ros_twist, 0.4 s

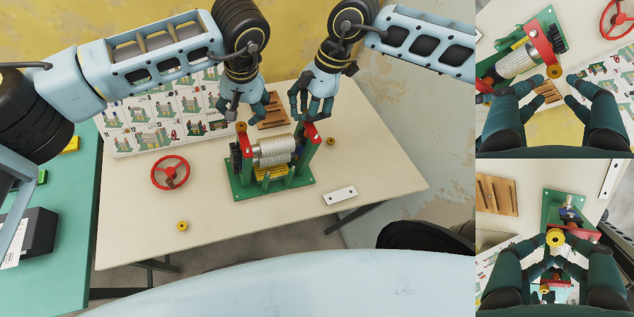R 437 -255 227, -4 16 -99, -98 -18 1, 20, tips 19 -17 130, 19 19 131, -19 6 126, -19 -6 126. L 456 -111 251, 15 -8 -98, 48 88 0, 32, tips 19 24 131, 19 -24 131, -19 -24 131, -19 24 131. Base. Camera 118 -18 647, 48 -11 -87, -23 -97 0

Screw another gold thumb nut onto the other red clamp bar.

right_twist: {linear: {x: 0.031, y: -0.018, z: 0.000}, angular: {x: 0.00, y: 0.01, z: -2.10}}
right_gripper: {position: 0.005}
right_thumb: {thumb_x: 0.000, thumb_y: -0.002, thumb_z: 0.004}
right_index: {index_x: 0.000, index_y: -0.002, index_z: -0.002}
right_middle: {middle_x: 0.000, middle_y: 0.000, middle_z: 0.000}
right_ring: {ring_x: 0.000, ring_y: 0.000, ring_z: 0.000}
left_twist: {linear: {x: 0.000, y: 0.000, z: 0.000}, angular: {x: 0.00, y: 0.00, z: 0.00}}
left_gripper: {position: 0.032}
left_thumb: {thumb_x: 0.000, thumb_y: 0.000, thumb_z: 0.000}
left_index: {index_x: 0.000, index_y: 0.000, index_z: 0.000}
left_middle: {middle_x: 0.000, middle_y: 0.000, middle_z: 0.000}
left_ring: {ring_x: 0.000, ring_y: 0.000, ring_z: 0.000}
cmd_vel: {linear: {x: 0.000, y: 0.000}, angular: {z: 0.000}}
